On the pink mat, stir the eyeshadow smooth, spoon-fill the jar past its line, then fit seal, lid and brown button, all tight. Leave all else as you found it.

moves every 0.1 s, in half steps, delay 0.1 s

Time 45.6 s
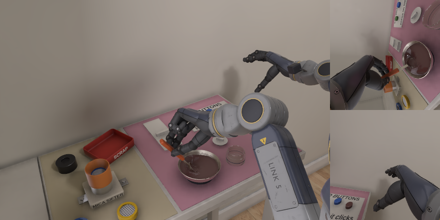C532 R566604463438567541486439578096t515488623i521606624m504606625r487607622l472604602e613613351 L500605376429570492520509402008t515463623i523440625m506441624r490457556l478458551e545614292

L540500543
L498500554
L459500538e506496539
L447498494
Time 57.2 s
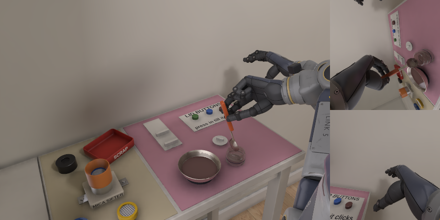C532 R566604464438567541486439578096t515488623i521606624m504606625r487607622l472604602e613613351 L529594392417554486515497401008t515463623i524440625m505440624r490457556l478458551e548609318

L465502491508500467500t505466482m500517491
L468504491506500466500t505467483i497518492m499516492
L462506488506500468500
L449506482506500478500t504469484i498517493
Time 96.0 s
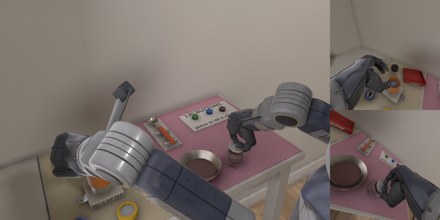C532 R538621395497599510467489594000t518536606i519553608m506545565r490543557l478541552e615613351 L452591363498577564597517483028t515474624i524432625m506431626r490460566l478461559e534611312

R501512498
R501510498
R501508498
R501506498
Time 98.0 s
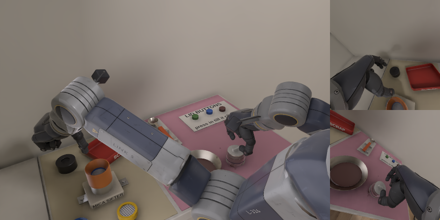C532 R539617396493599509468489594018t517524607i517569607m506544571r490541561l478540556e614613350 L431603388500597525590511457074t515498624i524409625m506409626r490460566l478461559e514595332

R527424539499508526500l501499503 L457550555473512503500
R538432560499508528500r500500502 L464552551473514503500
R542444571499508528500r500500502 L471546539476512503500
R545456576499508526500l500500501 L483536525483508501500
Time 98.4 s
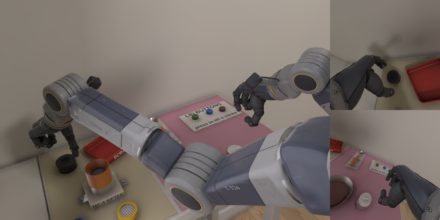C532 R545602408474596509477484596017t516525607i517570607m506544574r490539565l479539559e613613351 L422614398500600504585502447074t515498624i524409625m506409626r490460566l478461559e505584337

R548464579499506523500r500501501 L494520510492504501500
R549470580499506523500r500501501 L499504502
R550476583497508524500e473496506
R548480585496508526500e462494510
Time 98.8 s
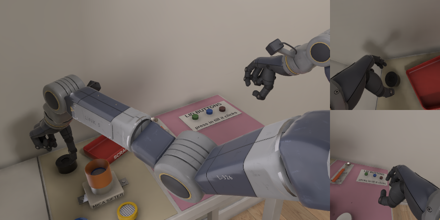C532 R555595426457590509485483597017t516525607i517570607m506544574r490540566l478539560e609612353 L421617399500600500584500445074t515498624i524409625m506409626r490460566l478461559e503581338

R548486585496506529500e459492517
R547490580496506529500e458492521 L503500500
R538494563497506524500e467492522
R527498542499506520500e483496517
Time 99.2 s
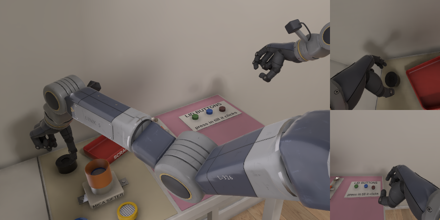C532 R563592444440580509493484598017t516525607i517570607m506544574r490540566l478539560e600610358 L421617399500600500584500445074t515498624i524409625m506409626r490460566l478461559e503581337

R513498519499504513500
R505498504
R501500498500500500500
hold
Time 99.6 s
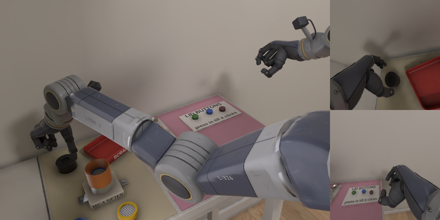C532 R565592446436576509495484599017t516525607i517570607m506544574r490540566l478539560e600610359 L421617399500600500584500445074t515498624i524409625m506409626r490460566l478461559e503581337

hold
hold
hold
R501500496
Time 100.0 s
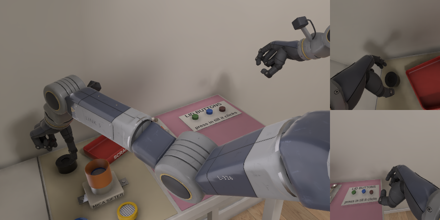C532 R565592446436576509495484599017t516525607i517570607m506544574r490540566l478539560e600610359 L421617399500600500584500445074t515498624i524409625m506409626r490460566l478461559e503581337

R500500494 L501498496
hold
hold
hold
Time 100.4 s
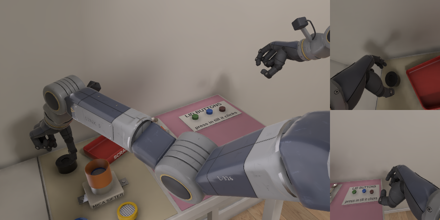C532 R564592446436577509495484599017t516525607i517570607m506544574r490540566l478539560e600610358 L421617399500600500584500445074t515498624i524409625m506409626r490460566l478461559e503581337

L500522500
L500542500
L501542498
L501528498
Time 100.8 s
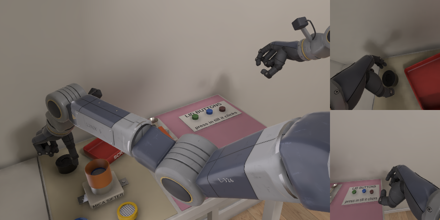C532 R564592446436577509495484599017t516525607i517570607m506544574r490540566l478539560e600610358 L421624399500600500584500445074t515498624i524409625m506409626r490460566l478461559e503583336

L501514498
L501504498
hold
hold
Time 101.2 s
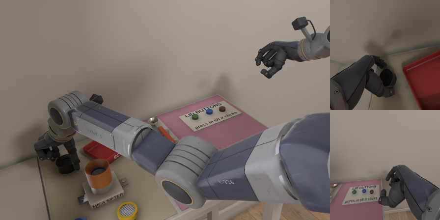C532 R564592446436577509495484599017t516525607i517570607m506544574r490540566l478539560e600610358 L421626399500600500584500445074t515498624i524409625m506409626r490460566l478461559e503583336

Lt500495500i500504500m500504500
Lt500494500i500505500m500505500
Lt500494500i500505500
Lt500494500i500505500m500505500
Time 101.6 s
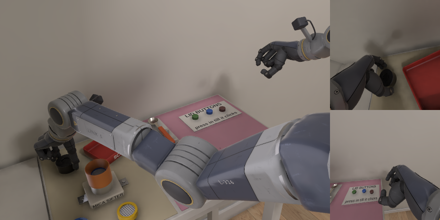C532 R564592446436577509495484599017t516525607i517570607m506544574r490540566l478539560e600610358 L421626399500600500584500445064t515493624i524414625m506413626r490460566l478461559e503583336

Lt500495500i500505500m500505500
Lt500495500i500505500m500505500
Lt500496500i500505500m500505500
Lt500496500i500505500m500505500
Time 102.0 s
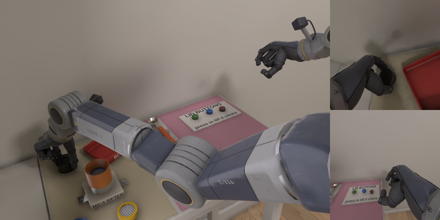C532 R564592446436577509495484599017t516525607i517570607m506544574r490540566l478539560e600610358 L421626399500600500584500445053t515487624i524420625m506419626r490460566l478461559e503583336

Lt500496500i500505500m500506500
Lt500501500i500505500m500501500
Lt501490499i499505499m500505498
Lt503466492i498515497m500515495r500500497l501500498
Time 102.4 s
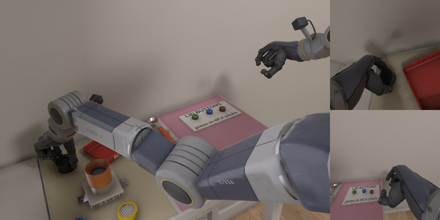C532 R564592446436577509495484599017t516525607i517570607m506544574r490540566l478539560e600610358 L421626399500600500584500445048t515486624i524424625m506423625r490460566l478461559e503583336

Lt506447479i497524493m499525490
Lt506443474i497528491m499527489r500500497l501500497
L501494498t506444473i497531490m500530488r500500497
L504482498r500500497l500500498
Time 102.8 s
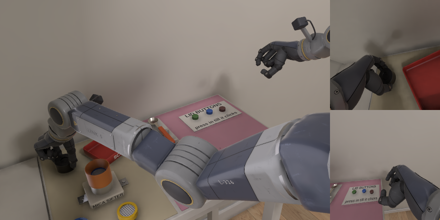C532 R564592446436577509495484599017t516525607i517570607m506544574r490540566l478539560e600610358 L421626399500600500584500445045t515483624i525424625m506423625r490460562l479461556e503583336

L510466498r500500497l500500498
L537454497500498500500r500500497l500500498
L566448494500496500500
L587456491500496500500t509444472r500499497l500499498
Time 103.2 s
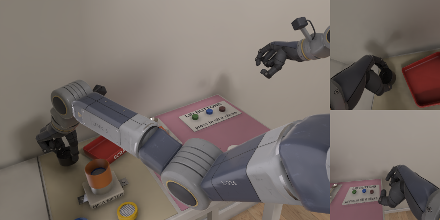C532 R564592446436577509495484599017t516525607i517570607m506544574r490540566l478539560e600610358 L428617399500600501584501446045t513483624i526425625m508423625r490460559l479460554e509587336

L597468492498496499500
L600478492498496499500
L600482492t510444472r499499499l500499498
L600486492498498499500
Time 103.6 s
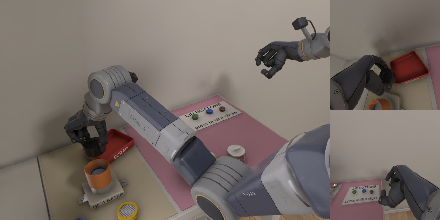C532 R565592446436577509495484599017t516525607i517570607m506544574r490540566l478539560e600610358 L450612397499600501586501448045t513483624i526425625m508423625r490459557l478459552e521596334

L600490492498496499500
L602492493t510444472m497531488r500498499
L603492491
L603494491498498499500
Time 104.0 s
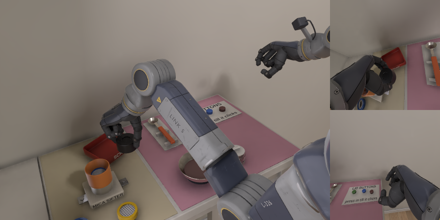C532 R565592446436577509495484599017t516525607i517570607m506544574r490540566l478539560e600610358 L472610396499600500587501450044t516483624i525424625m505424625r490457556l478459551e531603329

L601496490498496499500
L600498492
L600500492500498500500i496531490m501528489
L602500493500498500500
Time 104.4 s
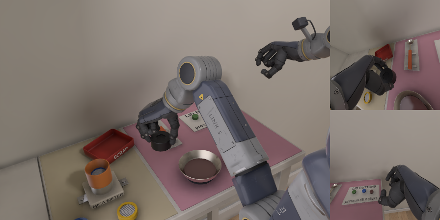C532 R565592446436577509495484599017t516525607i517570607m506544574r490540566l478539560e600610358 L494609394499600500588501452044t519484624i525424625m505425625r490457556l478459551e539607324

L600502492
L600504492498496499500
L600506492t503444472
L600508492500498500500
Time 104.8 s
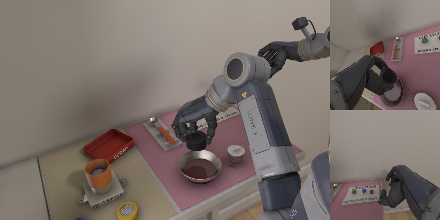C532 R565592446436577509495484599017t516525607i517570607m506544574r490540566l478539560e600610358 L516610393499600500589501454045t519484624i525425625m507424625r490457556l478459551e545609320

L596512491500498500500
L582514492498496499500
L561514494
L532506496
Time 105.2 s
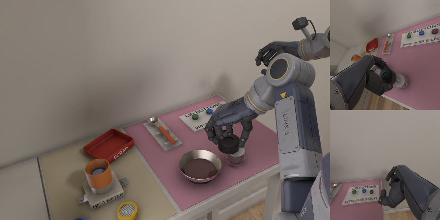C532 R565592446436576509495484599017t516525607i517570607m506544574r490540566l478539560e600610358 L534613391499600500590501456045t516483624i526425625m507424626r490457556l478459551e548609318

L510502498
L501500498501500498500
hold
hold
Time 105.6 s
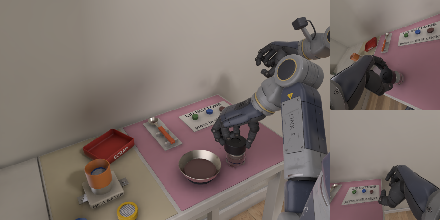C532 R565592446436576509495484599017t516525607i517570607m506544574r490540566l478539560e600610358 L536614391500600500590500456045t516483624i526425625m507424626r490457556l478459551e549609318

R501498498
hold
L498498499
hold
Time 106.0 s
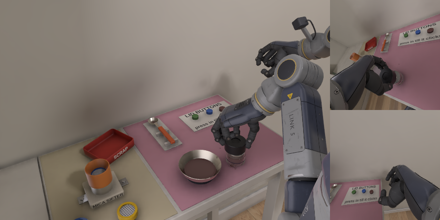C532 R565592446436576509495484599017t516525607i517570607m506544574r490540566l478539560e600610358 L536614391500600500590500456045t516483624i526425625m507424626r490457556l478459551e549609318

hold
hold
L505504504
L508508509
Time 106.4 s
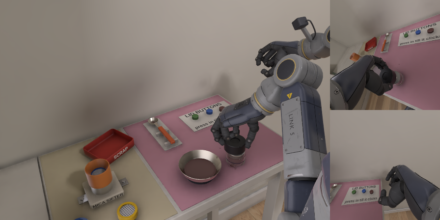C532 R565592446436576509495484599017t516525607i517570607m506544574r490540566l478539560e600610358 L536614392500600500590500456045t516483624i526425625m507424626r490457556l478459551e549609318

L509510508
L508512507
L503514503
L501514498
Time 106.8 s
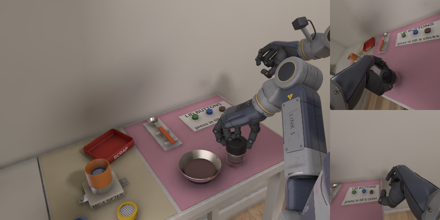C532 R565592446436576509495484599017t516525607i517570607m506544574r490540566l478539560e600610358 L537617394500600500590500456045t516483624i526425625m507424626r490457556l478459551e549609318

L500514497
L500512497
L500510497
L501508498
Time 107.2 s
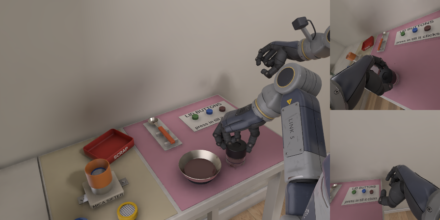C532 R565592446436577509495484599017t516525607i517570607m506544574r490540566l478539560e600610358 L537620394500600500590500456045t516483624i526425625m507424625r490457556l478459551e549610316

L500506497
hold
hold
hold
